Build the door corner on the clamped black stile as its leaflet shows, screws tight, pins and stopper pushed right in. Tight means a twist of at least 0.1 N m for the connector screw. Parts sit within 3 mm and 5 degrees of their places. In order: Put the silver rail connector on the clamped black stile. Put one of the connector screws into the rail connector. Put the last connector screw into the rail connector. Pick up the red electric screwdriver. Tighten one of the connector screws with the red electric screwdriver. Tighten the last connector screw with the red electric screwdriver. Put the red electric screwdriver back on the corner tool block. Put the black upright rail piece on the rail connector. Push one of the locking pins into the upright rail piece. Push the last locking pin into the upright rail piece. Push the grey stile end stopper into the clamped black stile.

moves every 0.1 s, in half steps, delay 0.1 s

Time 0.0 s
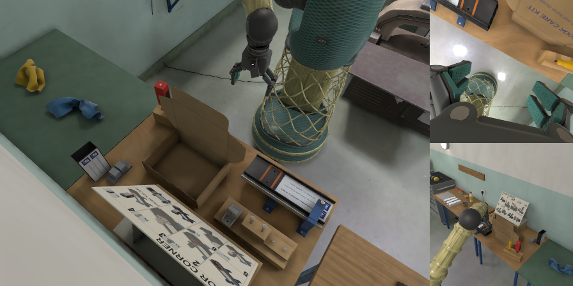C558 R532672417500600499410500544112e521566527

hold
R500496500
R500490500e500490500
R502480499e500480500
R503472500e500470500
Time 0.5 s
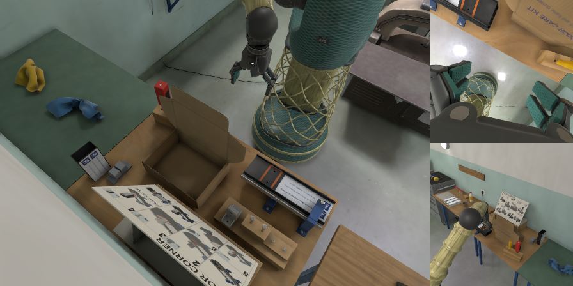C558 R532670417500600499410500544112e521565527

R501464502e500464500
R500454500e501458502
R500448500e502456503
R502450499e502456503
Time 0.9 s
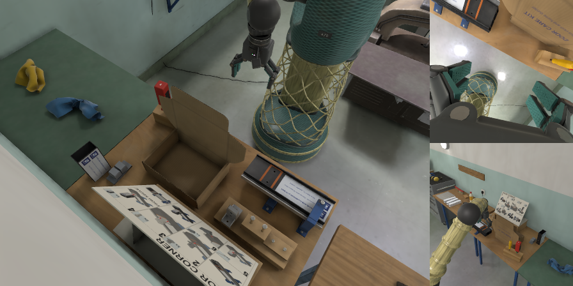C558 R532662417500600499410500544112e521558527

R502456499e500460500
R500460500e500460500
R500460500e500460500
R501460502e500460500
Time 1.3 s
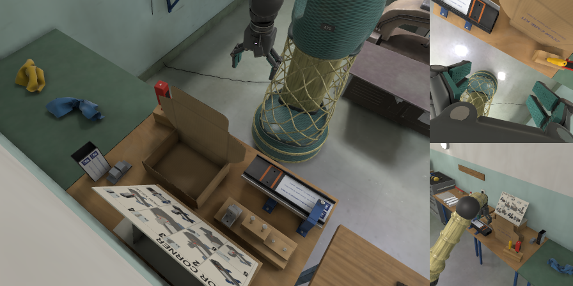C558 R532652417500600499410500544112e521548528

R503464500e499462498
R502460499e500460500
R500460500e500460500
R500458500e500460500
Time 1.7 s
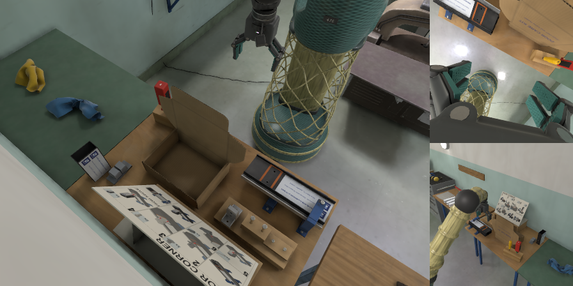C558 R532643417500600499410500544112e521540528

R500460500e500460500
R502462499e500460500
R503460500e500460500
R501460502e500460500
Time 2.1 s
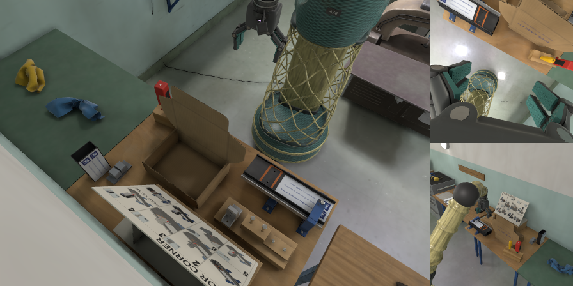C558 R532634417500600499410500544112e521531528

R500460500e500460500
R500460500e500460500
R502460499e500460500
R502460499e500460500
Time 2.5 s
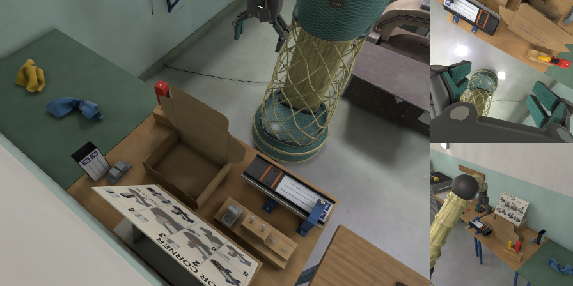C558 R532625417500600499410500544112e521522528

R500458500e500460500
R501460502e500460500
R501462502e500460500
R500460500e499460498
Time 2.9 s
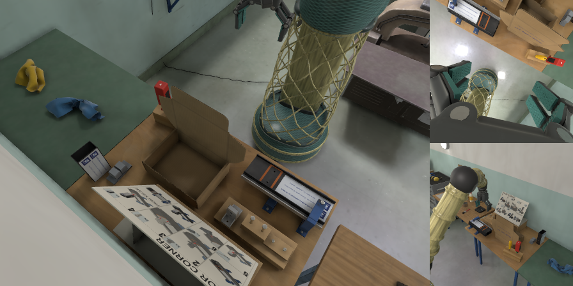C558 R532617417500600499410500544112e521513528

R502464499e498460497
R502474499e496464495
R500484500e499478498
R500492500e500492500
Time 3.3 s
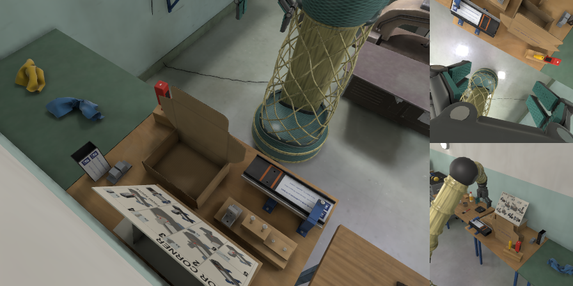C558 R532610417500600499410500544112e521505527

hold
hold
hold
B502500500
B509500498
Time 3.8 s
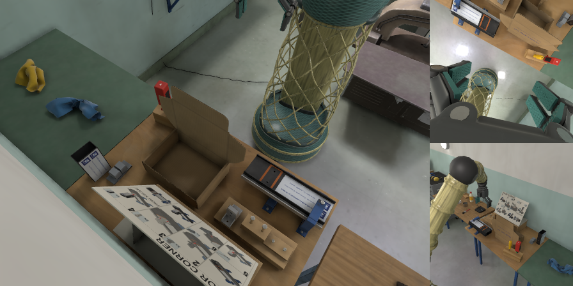C558 R532609417500600499410500544112e521504527

B520500496
B531500494
B541500492
B549499490
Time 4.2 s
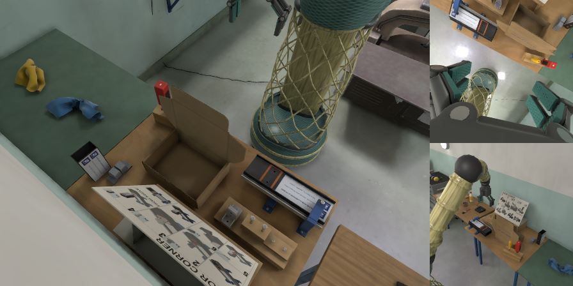C558 R525609409500600499411500545112e517504521

B554499488
B557499489
B559499489
B558500490
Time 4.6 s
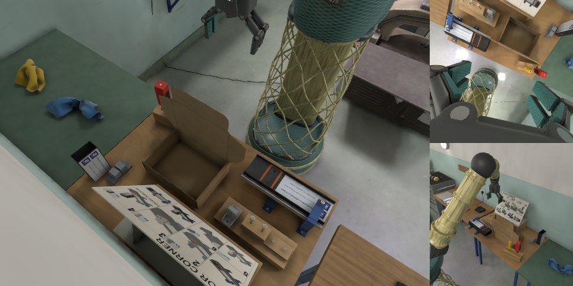C558 R509609392500600499412500548112e505504505

B554500491
B549500489
B541500491
B531500493
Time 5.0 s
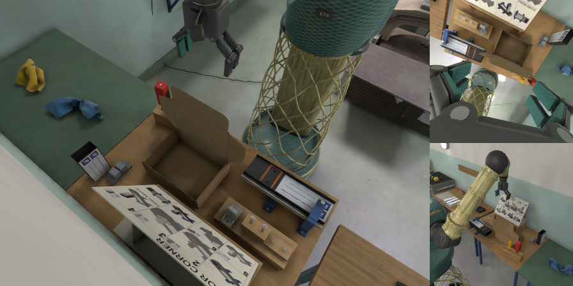C558 R494610375500600500414500551112e493504488

B521500496
hold
hold
hold
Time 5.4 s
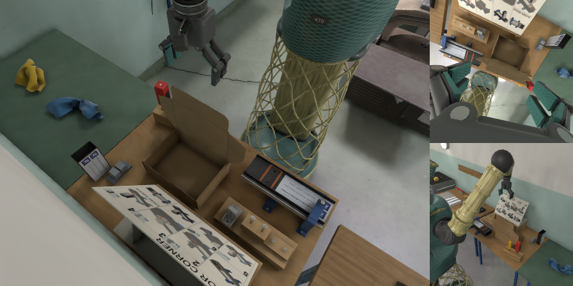C558 R488610370500600500414500552112e488504482

hold
hold
hold
hold
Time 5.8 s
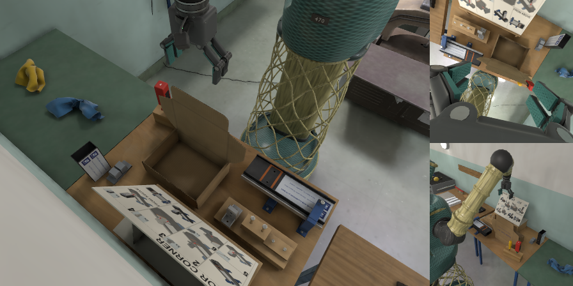C558 R489610371500600499414500552112e488504482

hold
R505508496500496500460
R507524487500490500460
R510542477500482500460
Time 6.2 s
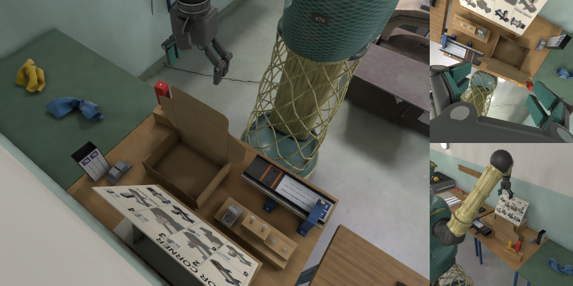C558 R489611370500600499413500550104e488504481

R515554470500476500466
R520568464500470500500
R524578460500464500500e479544438
R526582456500462500500e477550436
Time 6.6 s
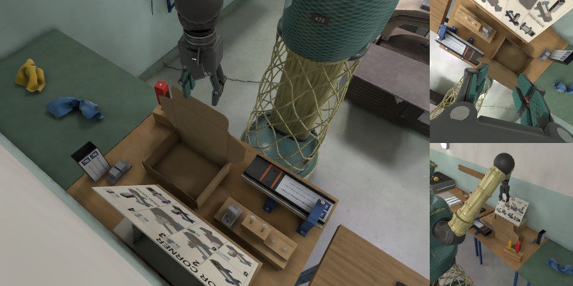C558 R494626362500600500404500527060e484512468

R523584456500462500500e482550435
R525584454497462500500e486552434
R525582457497464500500e487554436
R525582457500462500500e490556436
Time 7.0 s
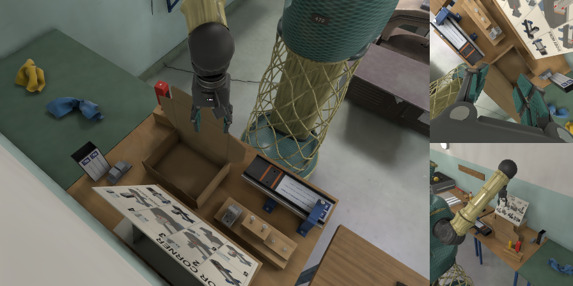C558 R498642354500600500400500503060e481521457

R523582456500462500500e493558437
R525584454497462500500e494562438
R525582457497464500500e498562440
R526582459500464500500e501566440
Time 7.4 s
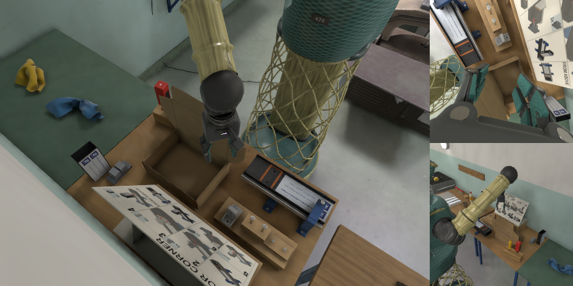C558 R503661344500600500403500474060e480534442

R525580457498462501500e502568442
R523584456497462500500
R523584456499462498500
R526582456500462500500
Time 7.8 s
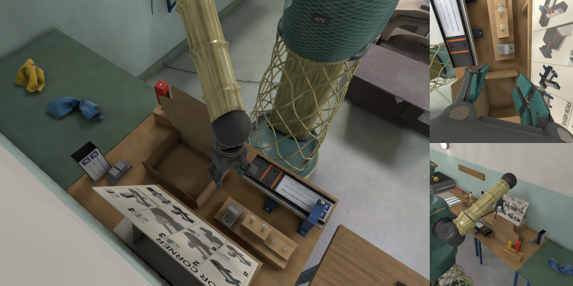C558 R508679334500600500415500448060e480549429

R525580457498464501500
R523572461497468500500e509568460
R518562468497472500500e505562468
R511544476498480501500
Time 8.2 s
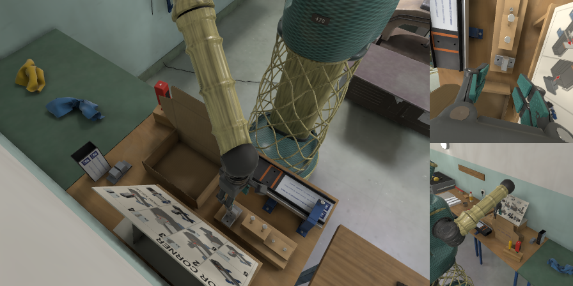C558 R514696325500600501431501428060e483565418

R506526485498488501500
R505512493
R502502499497498500500
hold
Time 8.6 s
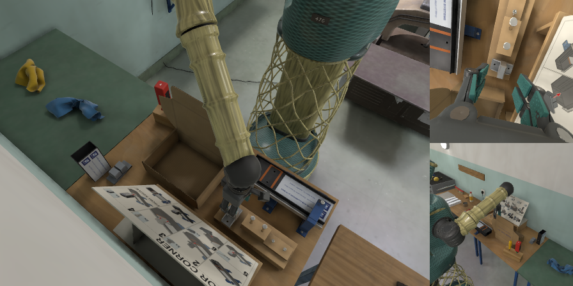C558 R515701322500600500437500422060e484572414

R500498500500500500500
hold
hold
hold
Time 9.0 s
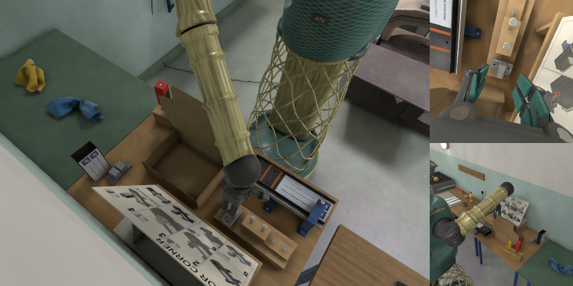C558 R515701322500600500437500422060e484572414

hold
R498510501
R500526500
R500544500
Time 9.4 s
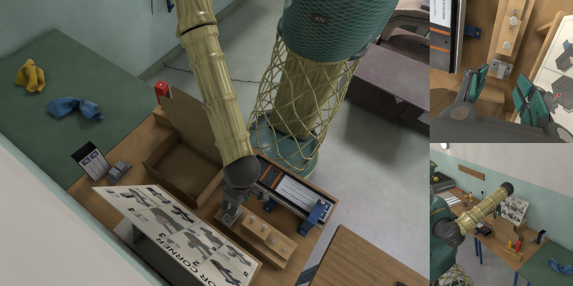C558 R515703323500600500437500422060e484572414

R500556500
R498564501e500546487
R498562501e497548490
R498556501e500542490
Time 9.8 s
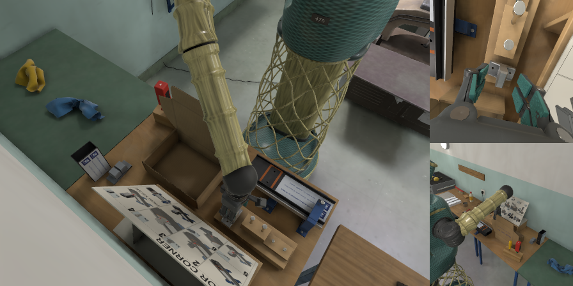C558 R514715323500600500437500422060e485580411

R501548502e504534489
R503536500e505522493
R500522500e505514493
R500510500
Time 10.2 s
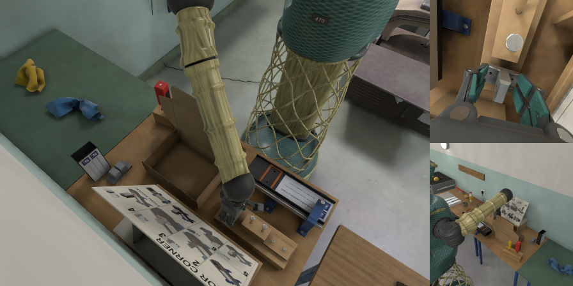C558 R515725323500600500437500422060e485588409

hold
hold
R500498500500500500460
R500498500500500500460
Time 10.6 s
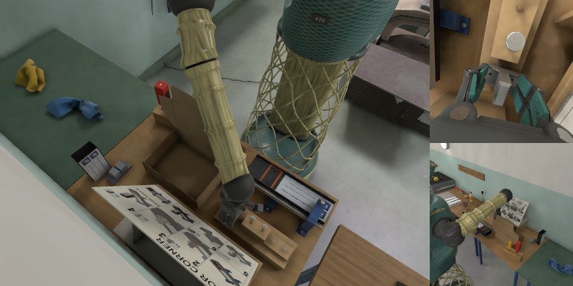C558 R514726323500600500437500422060e486589409

R500500500500500500460
R500500500500500500460
R502500499500500500481
hold
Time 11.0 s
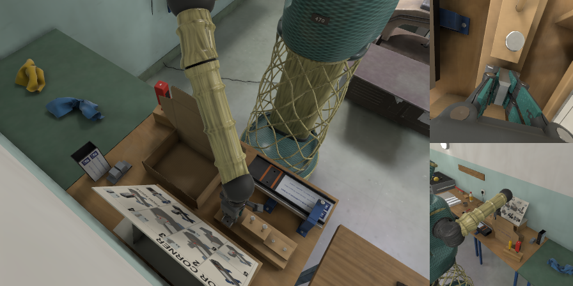C558 R514726323500600500437500422018e486589409

hold
hold
R501488502
R501476502
R506458508
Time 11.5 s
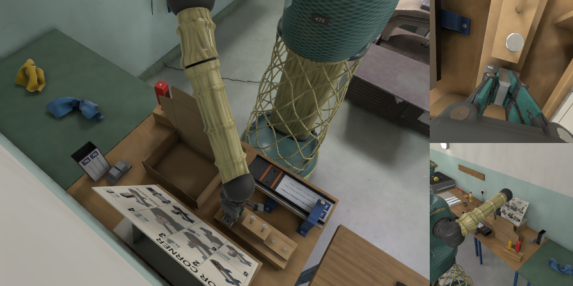C558 R514724323500600500437500422018e486588409

R514444517
R525434531
R536430545e496430524
R548434557e498428527
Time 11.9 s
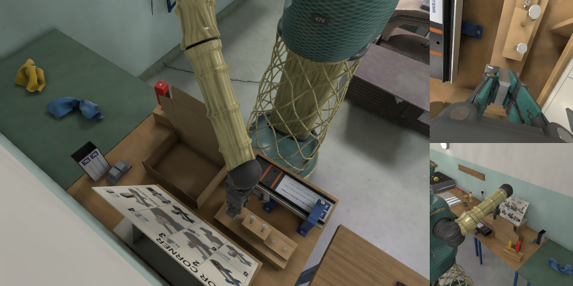C558 R519712328500600499437499422018e486577411

R557440565e506430523
R565454566
R572468565
R578490563503498500500
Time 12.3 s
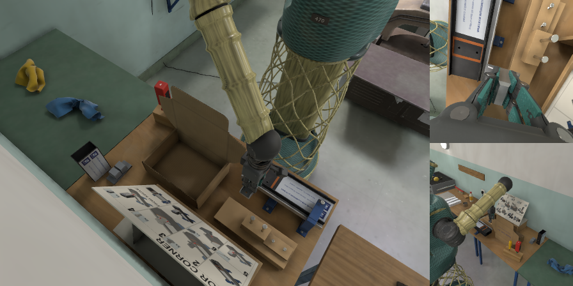C558 R532701341500600499437499422018e487561416

R577510558502496499500e540478486
R568526550502496499500e536494481
R554532542e534502478
R534530529e526506482
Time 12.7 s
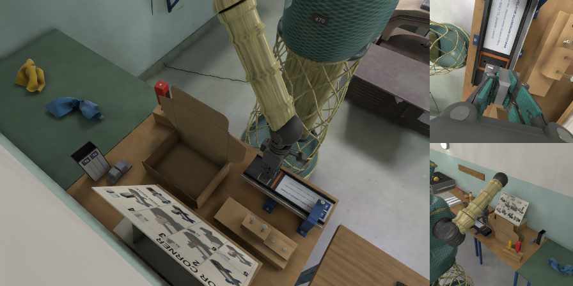C558 R547704353500600500439500421018e497554414

R521522519500498500500e517506486
R510510510
hold
hold
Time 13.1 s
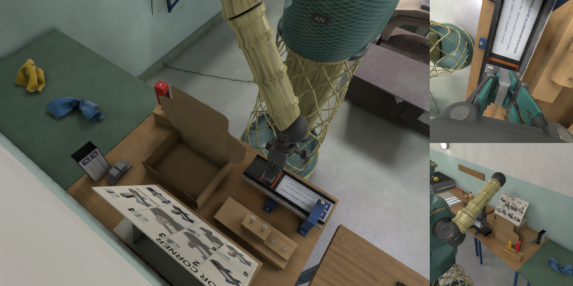C558 R551708357500600500440500420018e501555411

R503508500501500504500
R506518501499500508500
R507528502500500510500
R506532501500502510500
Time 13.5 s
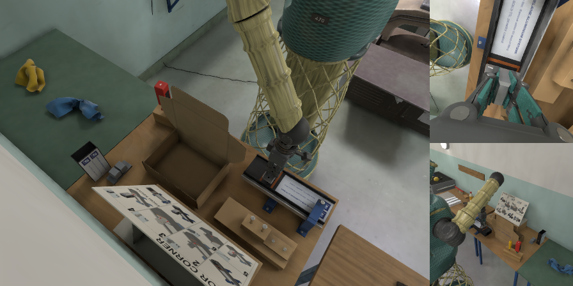C558 R552712357495600500440497420018e507556407

R503528500
R501516502
R501506502
R504504502
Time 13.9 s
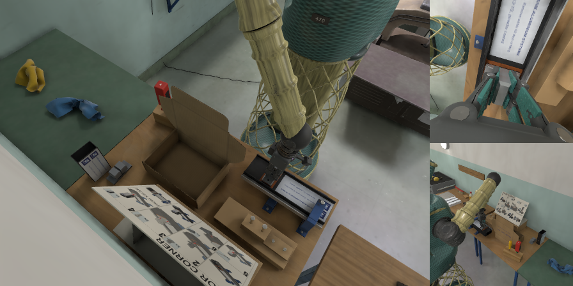C558 R552716357493600500439496421018e511558405

hold
R503506500500500497500
R501506502499500496500
R498506501498500494500
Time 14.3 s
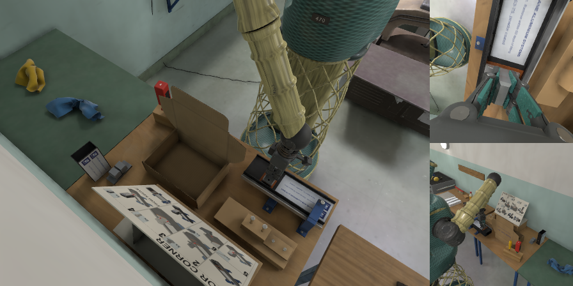C558 R553716357495600501439497421018e510559405

R496506501498500494500
R496508501501500494500
hold
R497506500
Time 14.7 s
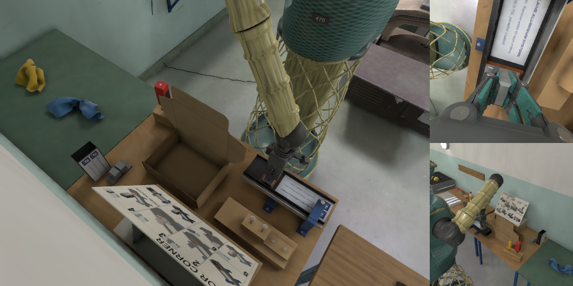C558 R552717357499600499439499421018e506560406

R497506500
hold
hold
R497504500501500504500
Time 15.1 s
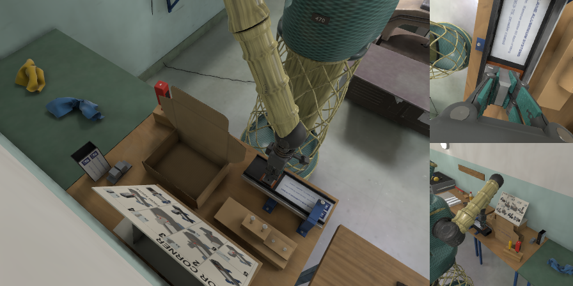C558 R552717357499600499439499420018e505560406

R497502500501500507500
R499498498502500509500
R500494497500500510500e529490492
R500496497499500508500
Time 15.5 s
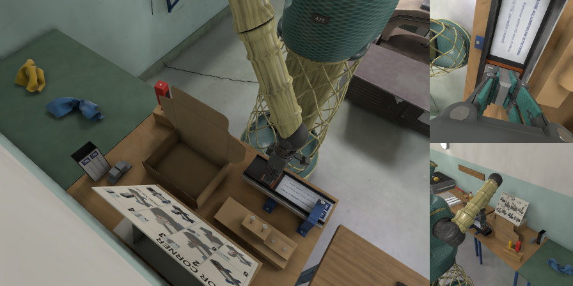C558 R552716357495600501439497421018e508559406

hold
R503500500
hold
R503500500
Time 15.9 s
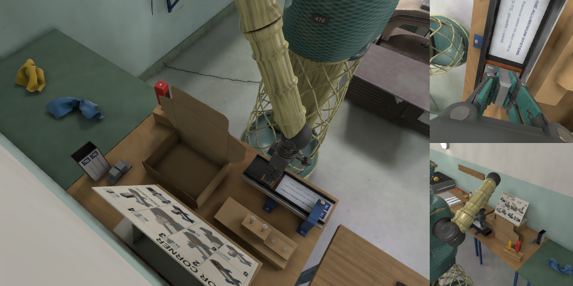C558 R552716357492600500439495421018e512558404

R504500502
R504500502499500498500
R501500502499500496500
R501502502499500493500
